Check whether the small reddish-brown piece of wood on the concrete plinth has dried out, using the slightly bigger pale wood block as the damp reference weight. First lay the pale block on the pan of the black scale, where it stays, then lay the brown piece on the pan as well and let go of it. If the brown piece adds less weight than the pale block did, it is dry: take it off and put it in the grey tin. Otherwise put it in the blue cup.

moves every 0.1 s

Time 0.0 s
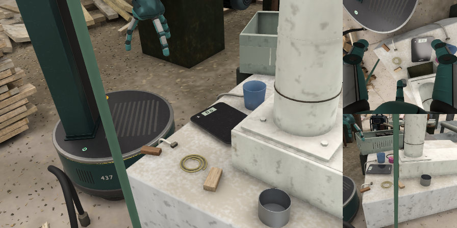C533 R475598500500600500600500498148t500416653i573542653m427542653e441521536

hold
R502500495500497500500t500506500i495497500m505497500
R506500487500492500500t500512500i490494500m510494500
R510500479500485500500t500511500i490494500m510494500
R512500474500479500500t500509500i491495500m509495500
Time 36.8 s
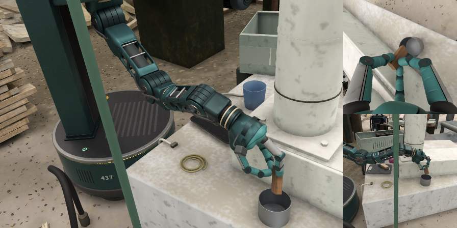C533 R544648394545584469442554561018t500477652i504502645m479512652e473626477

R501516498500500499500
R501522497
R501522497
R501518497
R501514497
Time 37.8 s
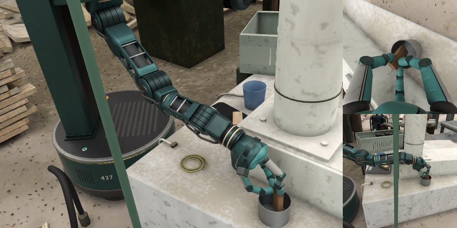C533 R545661392546583469442555561018t500477652i504502645m479512652e473626477

hold
Rt500510496m514492494
Rt500504499m505497498
Rt500499500m499500500
Rt500499500i501501500
Rt500499499i502501500m499501499
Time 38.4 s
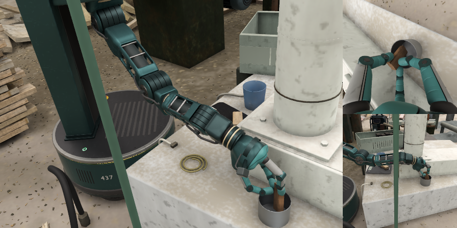C533 R545661392546583469442555561021t500474652i505503645m478513652e473626477

Rt500498500i503502501m499501500
Rt500496500i504502501m497502500
Rt500496500m497502500
Rt500498500
Ri511506504m499500500
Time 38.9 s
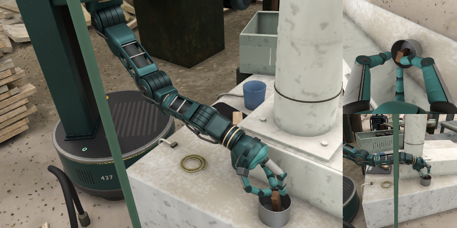C533 R545661392546583469442555561030t500470652i509505646m474515652e473626477

Ri514508505
Ri515508506
Ri514508505
Ri513507505
Ri512507505
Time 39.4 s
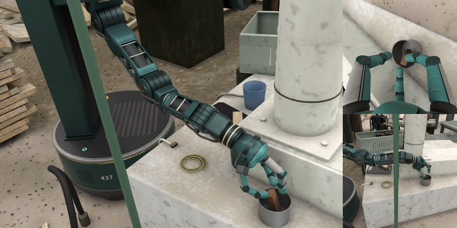C533 R545660392546583468442555560038t500470652i520511649m474515652e473625477

Ri512507505
Ri511506505
R500502501t500494501i518510505m495503501
R500492501t500489501i524514504m490506501
R500480501500500499500t500484500i529517501m486508500
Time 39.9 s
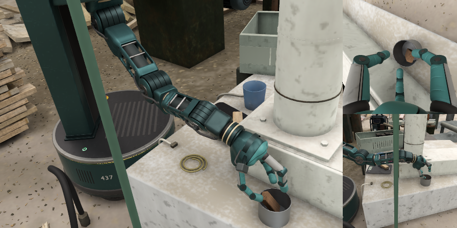C533 R545657392546583469442554561063t500463653i539523654m468518653e473625477

R501466500i517510499
R500457500i500500499
R500450500t500498500i491495499
R500450500
R500456500
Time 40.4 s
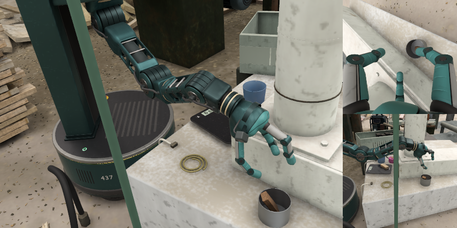C533 R545634392547583468443556560078t500453652i542524652m460523652e475619474

R500467500i498499500
R500477500
R500486500
R500494500
hold
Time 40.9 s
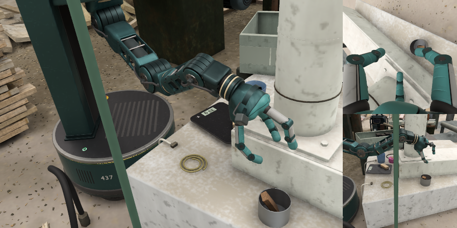C533 R545625392547583468443555560077t500453653i541524652m460523652e476614473

hold
hold
hold
hold
hold
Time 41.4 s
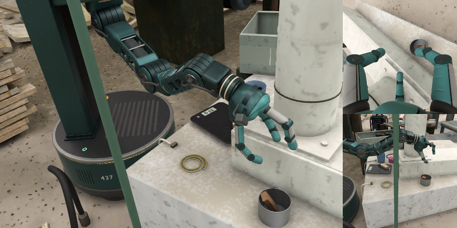C533 R545625392547583468443555560077t500453653i541524652m460523652e476614473

hold
hold
hold
hold
hold
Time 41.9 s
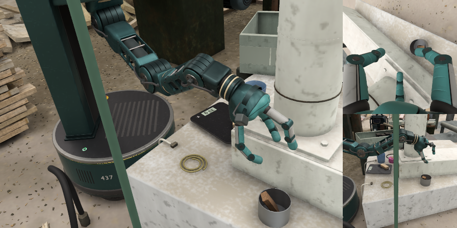C533 R545625392547583468443555560077t500453653i541524652m460523652e476614473

done
